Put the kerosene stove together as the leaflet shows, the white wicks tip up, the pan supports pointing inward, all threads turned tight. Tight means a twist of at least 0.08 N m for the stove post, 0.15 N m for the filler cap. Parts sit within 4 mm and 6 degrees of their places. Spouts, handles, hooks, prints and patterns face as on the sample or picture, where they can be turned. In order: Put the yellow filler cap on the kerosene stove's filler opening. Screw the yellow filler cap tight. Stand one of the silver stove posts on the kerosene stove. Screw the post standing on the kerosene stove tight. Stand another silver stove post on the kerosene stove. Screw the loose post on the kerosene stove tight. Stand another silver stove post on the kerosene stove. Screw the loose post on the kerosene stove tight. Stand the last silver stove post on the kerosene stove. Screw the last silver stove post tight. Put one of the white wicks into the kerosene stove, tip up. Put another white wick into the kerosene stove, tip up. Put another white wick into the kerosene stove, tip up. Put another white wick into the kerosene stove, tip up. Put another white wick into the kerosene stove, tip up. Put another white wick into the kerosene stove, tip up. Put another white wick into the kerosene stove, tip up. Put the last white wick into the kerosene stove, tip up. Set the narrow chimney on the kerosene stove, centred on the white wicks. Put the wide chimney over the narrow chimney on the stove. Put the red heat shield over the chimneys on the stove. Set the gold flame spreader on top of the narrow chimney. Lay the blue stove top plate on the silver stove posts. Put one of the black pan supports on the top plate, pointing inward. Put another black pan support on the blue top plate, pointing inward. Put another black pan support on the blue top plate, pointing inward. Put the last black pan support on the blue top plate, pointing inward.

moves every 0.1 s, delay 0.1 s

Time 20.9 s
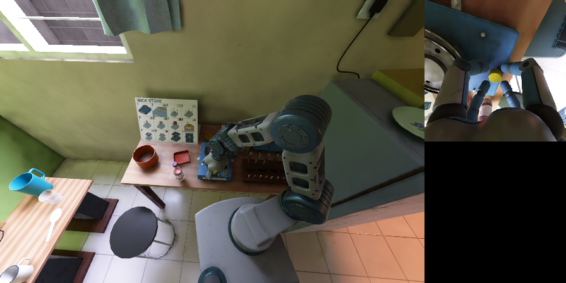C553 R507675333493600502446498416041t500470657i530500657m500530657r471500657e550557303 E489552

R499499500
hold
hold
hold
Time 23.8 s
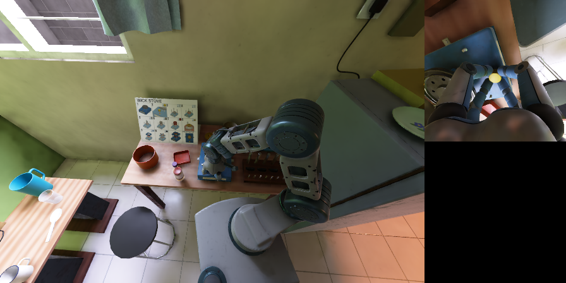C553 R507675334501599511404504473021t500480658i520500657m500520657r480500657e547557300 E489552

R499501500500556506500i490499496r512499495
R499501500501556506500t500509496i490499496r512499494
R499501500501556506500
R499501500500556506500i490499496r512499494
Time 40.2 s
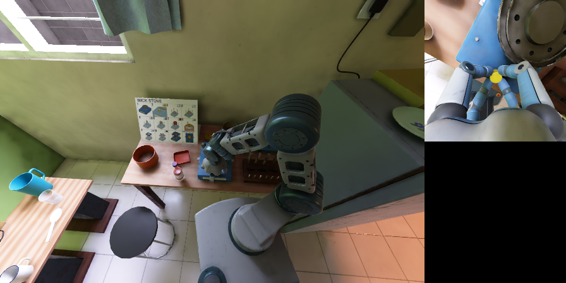C553 R507676333500599514597503478021t500481656i521500657m500521657r481500657e546556302 E489552

Rt500506498i485502493m498487494r514502494
Ri485502492m498487493r514502493
R500497500500499499500t500503499i492501497m499493497r507501497
R500492500500497499500t500500499i499500500m500499500r501500500
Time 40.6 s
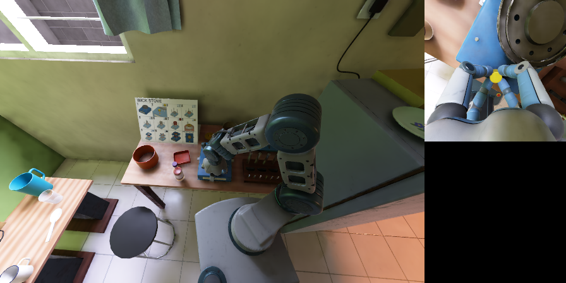C553 R507676333500599513598503478022t500480657i521500658m500521657r481500657e546556302 E489552

R500490500501485498500t500498500i502500500m500502500r498500500
R500492500501465496500t500496499i504500499m500504499r497500499
R500497500500450493500t500494500i507500499m500506499r493500499
R500500501499445492500t500494501i506500500m500505500
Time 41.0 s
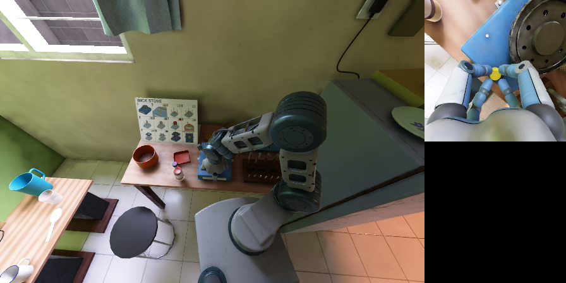C553 R506673333500599514599498512027t500477656i524500657m500524657r478500657e548554302 E489552

R500500500499445492500
R500500500500445492500
R500501500500444492500t500499500
R501500500500444492500t500499500
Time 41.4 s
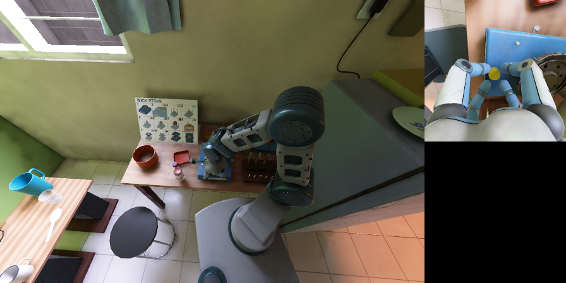C553 R507673333500599514559488580036t500473657i528500657m500527657r472500657e547553304 E489552

R501500500500445492500m500501501
R500500500500445492500e499500501
R499500500499445492500
R500500500499445492500
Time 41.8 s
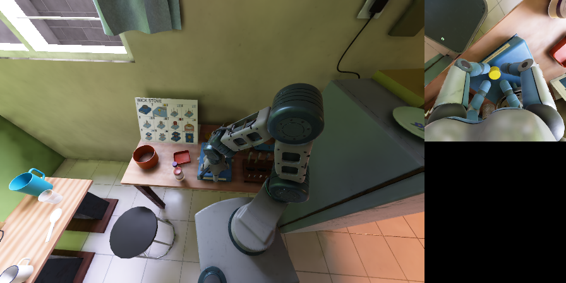C553 R507673333500599514481486597037t500472657i528500658m500528658r472500657e546552305 E489552

R500500500500445492500e500500499
R500500500500445492500
R501500499500445492500
R499500501499445492500e500501499
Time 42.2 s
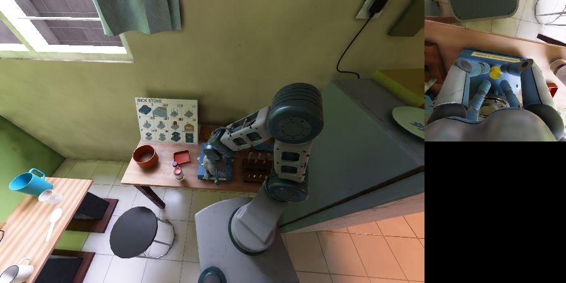C553 R507673334501599514416493553038t500472657i528500658m500529658r472500657e546552305 E489552

R500500500500445492500
R501500499500444492500
R499500501500444492500e500500500
R499500501499445492500
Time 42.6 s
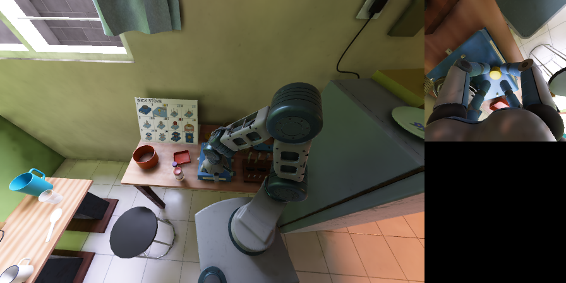C553 R507673333501599514403504475038t500472657i528500658m500529658r472500657e546552305 E489552

R501500499499445492500
R500501500500445492500e501501497
R500501500500445493500
R501501499500445493500
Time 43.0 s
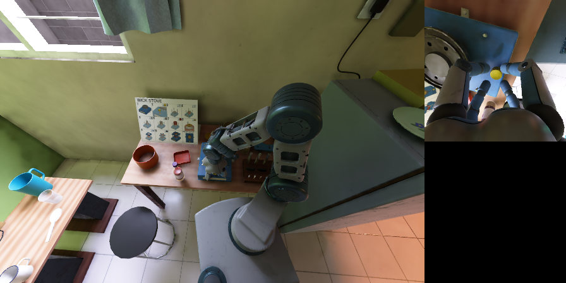C553 R507674333501599514451513413038t500472657i528500658m500529658r472500657e546552305 E489552

R499502501500445492500e499501500
R499502500500445492500
R501501499499445492500
R500502501499444492500
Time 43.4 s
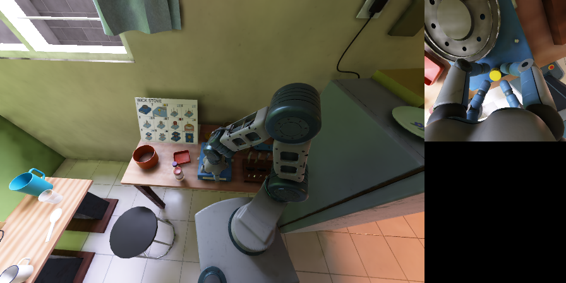C553 R506674333501599514530513406037t500472657i528500658m500529658r472500657e545552306 E489552

R500502500500456494500
R500500499500478497500
R500500500
hold
